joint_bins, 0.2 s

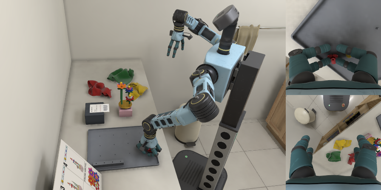R joints 98 24 -63 110 109 -115 2, 345 -50 1189, 0 0 -100, 0 100 0, 112, tips 19 -66 131, 19 66 131, -19 66 131, -19 -66 131. L joints 59 119 -103 125 -102 48 11, 199 484 842, 0 0 -100, 100 4 0, 10, tips 19 13 109, 19 -13 109, -19 -13 109, -19 13 109. Torso joints 732. Base. Camera -180 1256 1855, 40 -70 -59, -85 -53 6

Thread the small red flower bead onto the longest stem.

128 128 128 127 128 128 128 255 128 128 128 128 128 128 128 128 128 128 128 128 128 127 128 127 128 127 128 25 128 128 128 128 128 128 128 128 128 128 128 128 128 128 128 128
